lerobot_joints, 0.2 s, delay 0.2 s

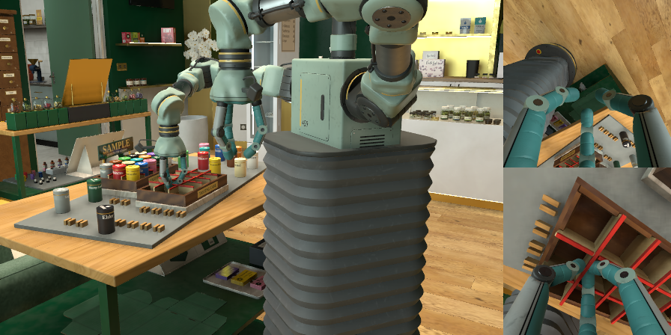R joints 103 61 -117 119 -118 87 -15, 413 -320 80, 0 -1 -100, -69 -73 1, 3, tips 0 -11 147, 6 6 147, -6 6 146. L joints 139 49 -125 118 149 -97 -61, 398 255 290, 0 0 -100, 85 53 0, 26, tips 0 21 147, 18 -10 147, -18 -11 147. Torso joints 397. Base. Camera 685 1097 470, -34 -91 -23, -94 35 0
{"right_j1.pos": 102.6, "right_j2.pos": 61.0, "right_j3.pos": -117.4, "right_j4.pos": 118.7, "right_j5.pos": -118.0, "right_j6.pos": 86.9, "right_j7.pos": -15.4, "right_grip.pos": 2, "right_thumb_x.pos": 0.0, "right_thumb_y.pos": -11.2, "right_thumb_z.pos": 146.6, "right_index_x.pos": 5.7, "right_index_y.pos": 5.7, "right_index_z.pos": 146.7, "right_middle_x.pos": -6.5, "right_middle_y.pos": 5.6, "right_middle_z.pos": 146.0, "left_j1.pos": 139.0, "left_j2.pos": 48.7, "left_j3.pos": -124.7, "left_j4.pos": 118.1, "left_j5.pos": 149.1, "left_j6.pos": -97.4, "left_j7.pos": -60.7, "left_grip.pos": 18, "left_thumb_x.pos": 0.0, "left_thumb_y.pos": 21.1, "left_thumb_z.pos": 146.6, "left_index_x.pos": 18.1, "left_index_y.pos": -10.1, "left_index_z.pos": 147.0, "left_middle_x.pos": -18.0, "left_middle_y.pos": -10.5, "left_middle_z.pos": 146.5, "t1.pos": 396.8, "forward.pos": 0.0, "left.pos": 0.0, "turn_left.pos": 0.0}

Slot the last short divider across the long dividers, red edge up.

{"right_j1.pos": 107.6, "right_j2.pos": 61.2, "right_j3.pos": -118.2, "right_j4.pos": 119.7, "right_j5.pos": -115.5, "right_j6.pos": 89.4, "right_j7.pos": -16.8, "right_grip.pos": 13, "right_thumb_x.pos": 0.0, "right_thumb_y.pos": -19.6, "right_thumb_z.pos": 146.6, "right_index_x.pos": 15.1, "right_index_y.pos": 9.4, "right_index_z.pos": 146.5, "right_middle_x.pos": -14.4, "right_middle_y.pos": 9.4, "right_middle_z.pos": 146.3, "left_j1.pos": 139.1, "left_j2.pos": 48.6, "left_j3.pos": -124.7, "left_j4.pos": 118.1, "left_j5.pos": 149.1, "left_j6.pos": -97.4, "left_j7.pos": -60.7, "left_grip.pos": 18, "left_thumb_x.pos": 0.0, "left_thumb_y.pos": 20.8, "left_thumb_z.pos": 147.3, "left_index_x.pos": 18.1, "left_index_y.pos": -10.1, "left_index_z.pos": 147.0, "left_middle_x.pos": -18.1, "left_middle_y.pos": -10.6, "left_middle_z.pos": 146.5, "t1.pos": 396.6, "forward.pos": 0.0, "left.pos": 0.1, "turn_left.pos": 0.0}
